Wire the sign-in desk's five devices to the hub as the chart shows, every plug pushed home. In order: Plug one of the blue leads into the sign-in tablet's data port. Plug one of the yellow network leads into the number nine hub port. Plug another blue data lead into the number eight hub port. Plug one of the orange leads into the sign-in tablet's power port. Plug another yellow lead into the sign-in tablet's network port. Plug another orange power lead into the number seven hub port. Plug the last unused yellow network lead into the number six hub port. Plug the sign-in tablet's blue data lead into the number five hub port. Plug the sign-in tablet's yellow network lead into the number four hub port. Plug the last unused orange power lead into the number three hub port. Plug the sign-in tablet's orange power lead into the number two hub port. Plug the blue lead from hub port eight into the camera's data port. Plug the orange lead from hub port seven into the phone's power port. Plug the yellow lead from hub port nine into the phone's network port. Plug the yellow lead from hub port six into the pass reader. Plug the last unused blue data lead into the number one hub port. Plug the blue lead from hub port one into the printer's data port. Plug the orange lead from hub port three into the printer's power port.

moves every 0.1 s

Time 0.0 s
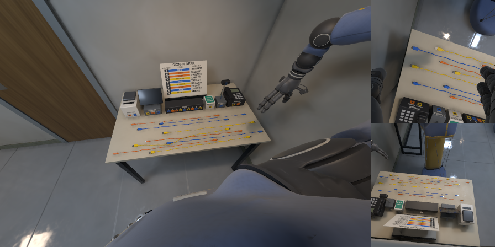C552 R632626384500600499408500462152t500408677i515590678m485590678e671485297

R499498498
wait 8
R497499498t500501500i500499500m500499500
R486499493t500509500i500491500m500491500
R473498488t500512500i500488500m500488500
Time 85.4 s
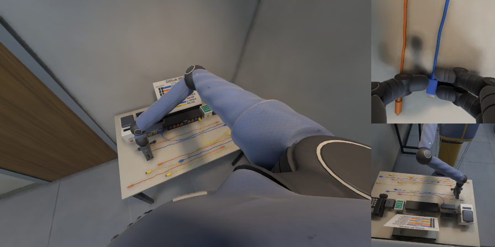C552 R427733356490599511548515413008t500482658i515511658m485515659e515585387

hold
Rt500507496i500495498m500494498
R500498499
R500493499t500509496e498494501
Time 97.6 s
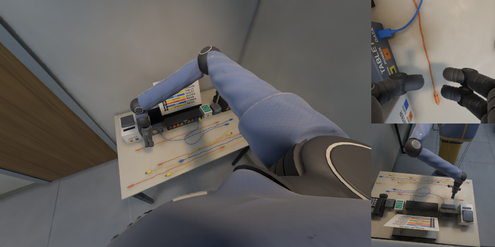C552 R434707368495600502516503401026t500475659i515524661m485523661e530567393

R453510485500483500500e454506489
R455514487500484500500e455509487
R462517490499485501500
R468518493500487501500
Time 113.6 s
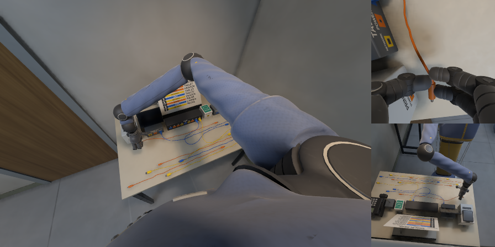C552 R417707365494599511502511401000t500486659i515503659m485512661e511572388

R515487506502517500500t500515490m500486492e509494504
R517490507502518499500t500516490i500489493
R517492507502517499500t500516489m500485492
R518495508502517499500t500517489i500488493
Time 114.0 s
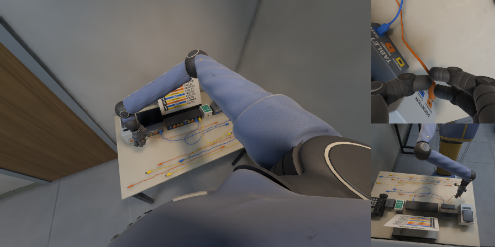C552 R425703368498599515476514404000t500486659i515503659m485512661e516570390

R519498508502517499500m500484491
R519499507502517499500t500518488i500487492
R518501507503518499500
R517503508503518499500m500483490
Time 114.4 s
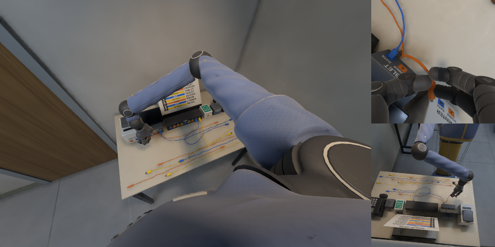C552 R433704372503598518452517414000t500487659i515502659m485512661e521571391

R517506507502517499500e501500500
R516509507502517499500e496493500
R513511506502517498500e494497499
R511514504501517498500t500519487e496507498
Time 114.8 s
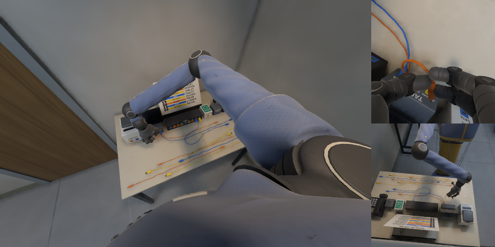C552 R440708376510598519432520430000t500487659i515502659m485511661e520571391

R509517503502517498500t500517489i500488493m500485492
R507519503502518499500t500513492i500491495m500488494
R504519502502518499500e491513495
R503520501501517498500t500515491i500490494m500487493e483506494
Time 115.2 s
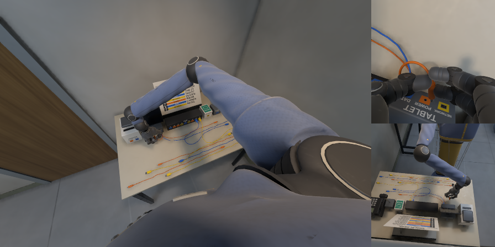C552 R443717377516597517416523451000t500486660i515502660m485512661e517577389

R501519503501517498500t500514491i500491494e481507493
R500519506502517498500t500515490i500490494m500486493
R498517510502513499500t500514491m500487493
R497514514501506499500t500512492i500492495m500489494
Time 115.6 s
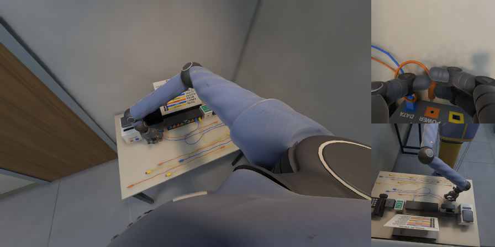C552 R443726381522596515408526471000t500486660i515502660m485511661e512581386

R496509514500502500500t500510494i500494497m500491496
R494504512
R496501508m500491495
R498499502
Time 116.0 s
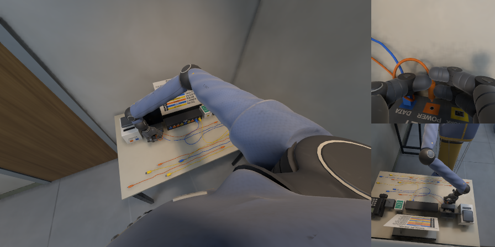C552 R442728386522596514408526472000t500486660i515503660m485512661e510583385

hold
hold
hold
hold
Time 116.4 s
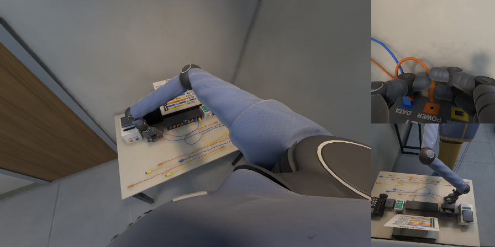C552 R442728386522596515408526471000t500486660i515503660m485512661e510583385

hold
hold
hold
R499497501499499499500
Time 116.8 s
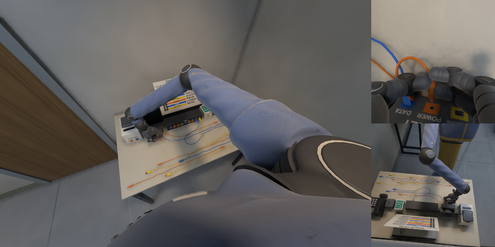C552 R442728386522596514408526471000t500486660i515503660m485512661e510583385

R498495503498498499500
R497496504
R498498503
R498499503
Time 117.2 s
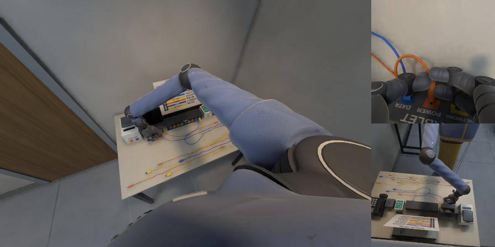C552 R441727388523596513408526469000t500486660i515503660m485511661e509583385

R498498503
R498498502
R498499502
Rt500511493i500493496m500490495
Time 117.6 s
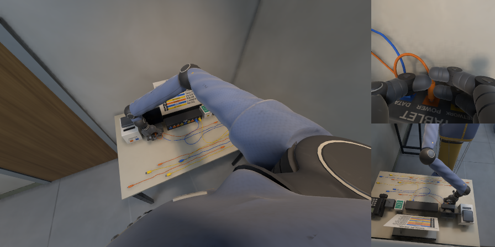C552 R440727389523596513408526469000t500486660i515503660m485511661e509583385

Rt500513492i500491495m500489494
Rt500515490i500490494m500487493
Rt500516489i500489493m500486492
R499498501t500519487i500487491m500484491
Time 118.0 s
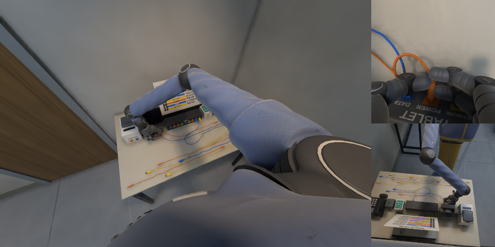C552 R440727389523596513408526469000t500486660i515502660m485511661e509583385

R499498502t500520486i500486491m500483490
R498498504
R497498506
R496498507
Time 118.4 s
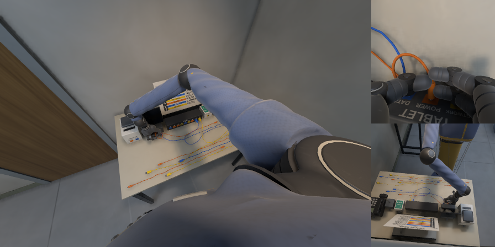C552 R440727390523596513408526469000t500486660i515502660m485511661e508583385

R496497509
R496497510
hold
R497498506
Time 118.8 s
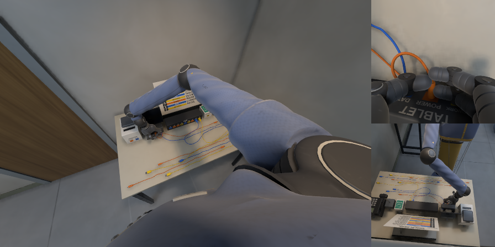C552 R439727392523596513409526469000t500486660i515502660m485511661e508583385

R498498502
R500498499
R500498498e498498500
hold
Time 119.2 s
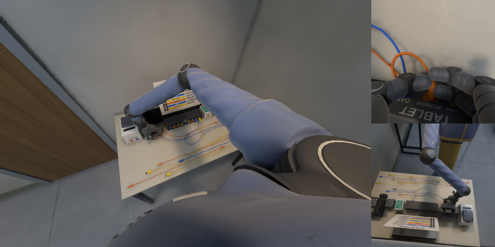C552 R439727391523596513408526469000t500486660i515502660m485511661e508582384

R500498499
hold
Rt500518487i500488492m500484491
Rt500512491i500495495m500490493
Rt500500496i500509499m500501497
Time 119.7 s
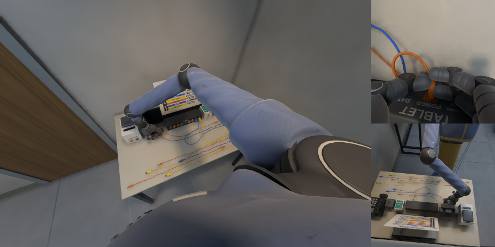C552 R440727391523596513408526469000t500486660i515503659m485512661e508582385

Rt500492499i500518500m500509499
Rt500490500i500518501m500510499
Rt500491500m500509500
Rt500496500i500505501m500504501
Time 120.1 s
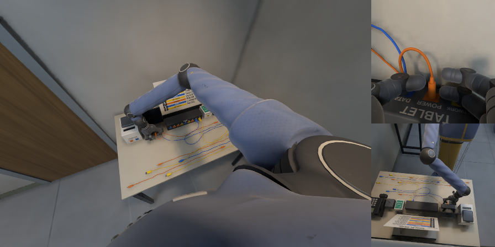C552 R440727391523596513408526469021t500477659i515521660m485521660e508582385

R500499498i500501500m500501500
Rt500501500
hold
hold
R500499499
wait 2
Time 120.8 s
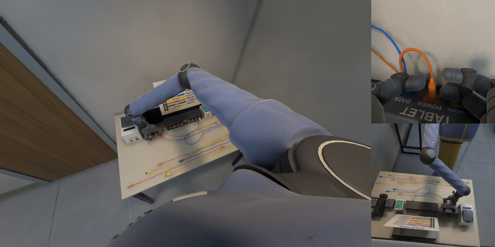C552 R440727391523596513408526469022t500477658i515522660m485522660e508582385

R500498499
R500494499
R500490498
R501485495
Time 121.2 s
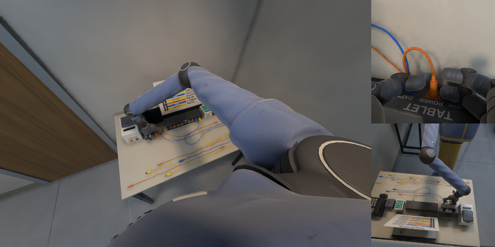C552 R440724390523596513408526469022t500477658i515522660m485522660e509581385

R503481491
R506476484
R507474480e502479505
R504482486e498481503
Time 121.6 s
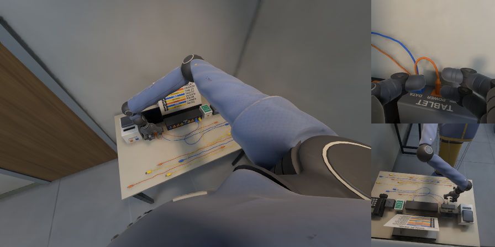C552 R442715384522597514408525469022t500477658i515522660m485522660e512574388

R501493494
hold
hold
R499494488500498500500t500498500i500502500m500502500
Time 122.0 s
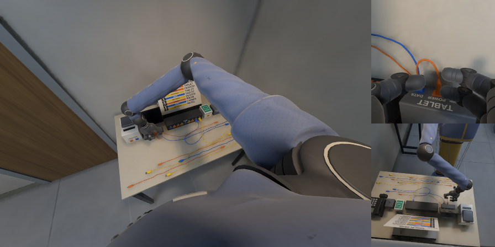C552 R443714384523596513408526469022t500477658i515522660m485522660e512572388

R498488477500496500500
R498486474500490500500
R499488475500484500500
R499490476500482500500
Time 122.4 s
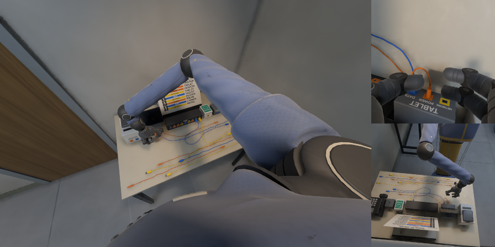C552 R442709374520597517414525456026t500475659i515524660m485524660e511568388

R498492476499482499500e494492499
R498493475499482499500e491491498
R497494474499482500500
R498495474499482500500
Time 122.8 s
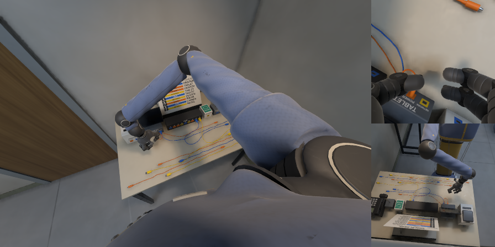C552 R441707363514597521432525431026t500475659i515524660m485524660e508565388

R499495475500482500500
R499497475500482500500
R498498474499482500500
R498499474499482500500
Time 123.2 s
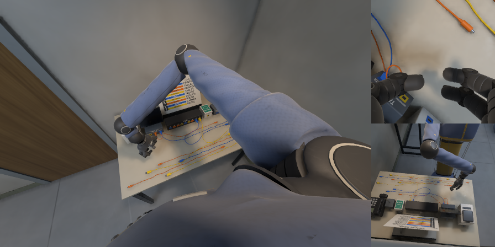C552 R441706354509597523450524417026t500475659i515524660m485524660e505563387

R499500474499481500500e493498497
R499501474499481500500
R498501475500482500500
R498503475500482500500
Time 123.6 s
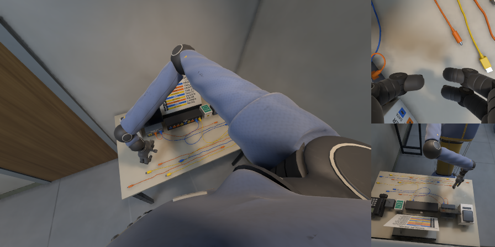C552 R440707342501597524479524405026t500475659i515524660m485524660e501563386

R498505475499482500500
R499506476499482499500
R499507476499482499500e493503497
R498508476500482500500
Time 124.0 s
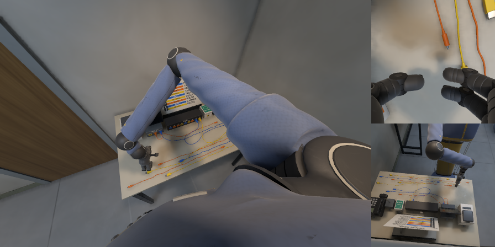C552 R439710332496597523506523403026t500475659i515524660m485524660e497565384

R499509477500482500500
R499511478499482500500
R499512479499482500500
R499513480500482500500
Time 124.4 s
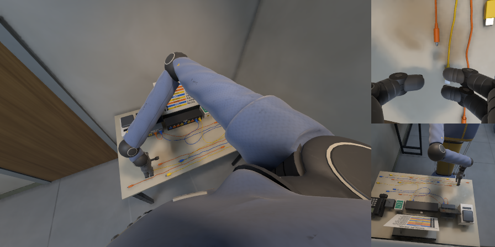C552 R439716323490597520532522408026t500475659i515524660m485524660e494569382

R499513481500483500500e504518499
R499507489500490500500e509515502
R500502496e508507503
Re504501502
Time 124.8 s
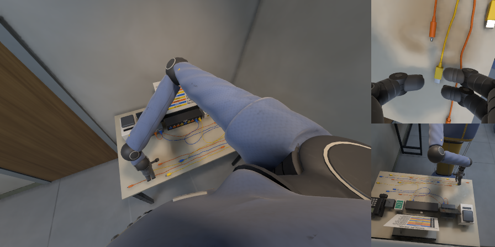C552 R439719319488598519544522413026t500475659i515524660m485524660e495574381

hold
R499500499500500500500
R499511500500499499500e507514500
R499523500501499498500e515534500
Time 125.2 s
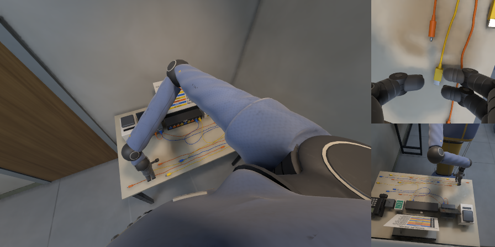C552 R439721319488598518544522413026t500475659i515524660m485524660e496576381

R499525500e513535497
R500522500501500499500
R500515499
R500510497
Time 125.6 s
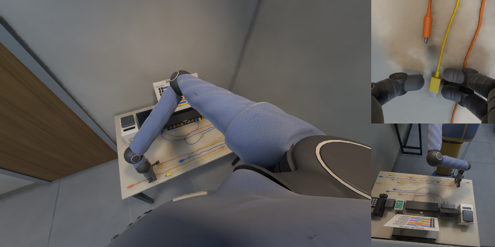C552 R439731319490598519545522413026t500475659i515524660m485524660e498587379

R501504495
R502500491
R503500489
R504500489m500501501
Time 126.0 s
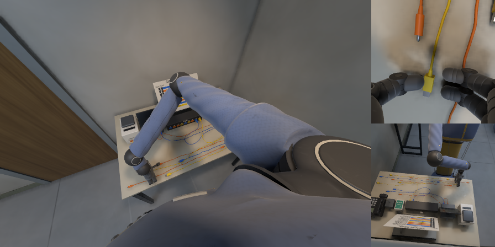C552 R440732316490598519545522413025t500475659i515523659m485523659e497589379

R504500489i500501501
R504499489
R502496491m500501501
R500493496i500502501
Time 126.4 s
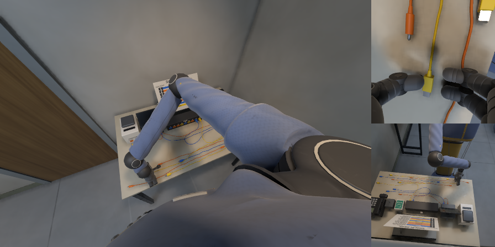C552 R441731313490598519545522413026t500475658i515523660m485524660e496590378

R498494502i500501500
R497498507
R496500509
R495499509
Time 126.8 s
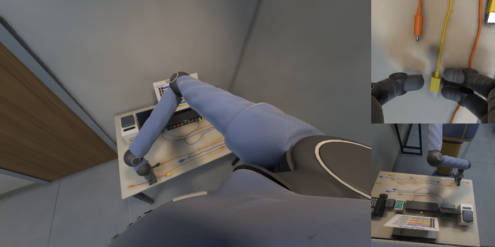C552 R440730317490598519545522413026t500475658i515524660m485524660e497589379

R496499508
R497499508e503495503
R498500505499500501500
R499501501499500503500
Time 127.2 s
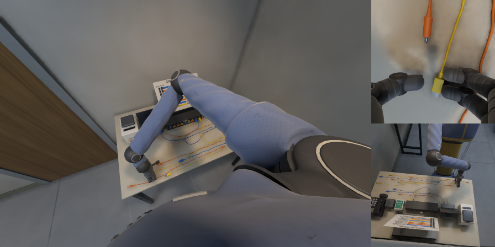C552 R439730320489598518545521413026t500475658i515524660m485524661e499587380

R500505499
R500508499
R499505499
hold
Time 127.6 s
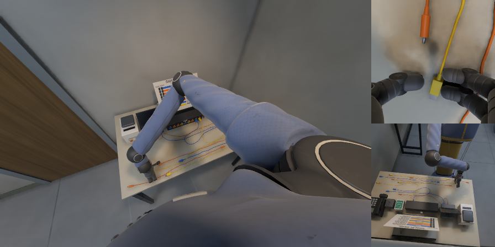C552 R439732319488598518544522413025t500475658i515523659m485523660e501589380

R499503500
Ri500501502
Rt500504500i500498502m500497501
Rt500505500i500497502m500496501
Rm500496500
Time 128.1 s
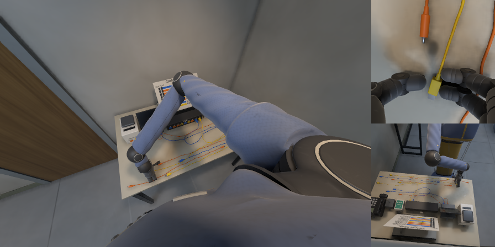C552 R439732319488598518544521413019t500479658i515520659m485520660e501589381

R499502500t500504500i500497501m500496500
Ri500497501m500496500
R499502500500500501500t500503500i500497501m500496500
Rt500503500i500497501m500496500
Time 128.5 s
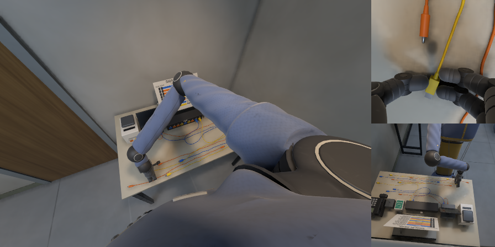C552 R439732319488598517544521413012t500482659i515517659m485516660e502589381

Rt500501500i500497501m500499500
Rt500498500i500497501m500501500
Ri500496501
hold
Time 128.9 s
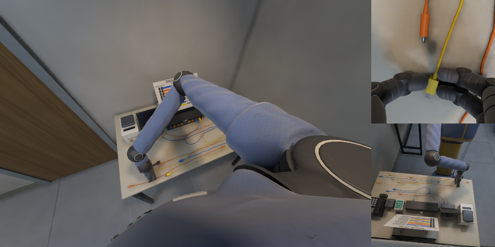C552 R438732319488598517544521413012t500481659i515515659m485516660e502589381

Ri500496501
Ri500496501
Ri500496501
Ri500499500
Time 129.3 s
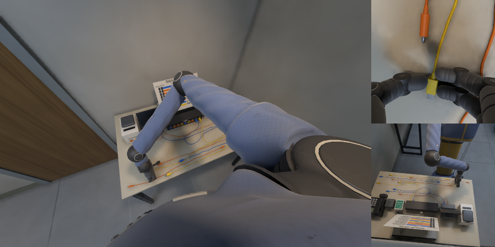C552 R438732319488598517544521413011t500480659i515511660m485516660e502589381

Rt500504498i500499499m500497499
Ri500499499
hold
Rt500503499
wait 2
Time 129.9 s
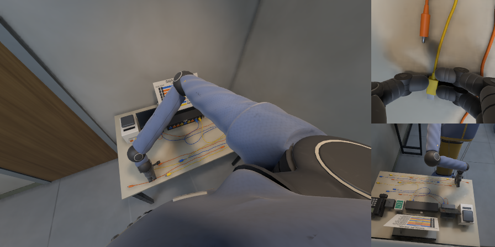C552 R438732319487598517544521413009t500482658i515512659m485516660e502589381

Rt500503499i500498500
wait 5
R500498500
R500493500
R500486499
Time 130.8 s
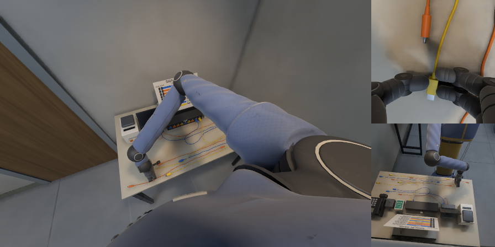C552 R439731320487598517544521413009t500483658i515512660m485516660e502588381

R500480498t500504499i500497499m500497499
R500475498
R499475499t500505498i500496498m500496498e497481503
R499484499
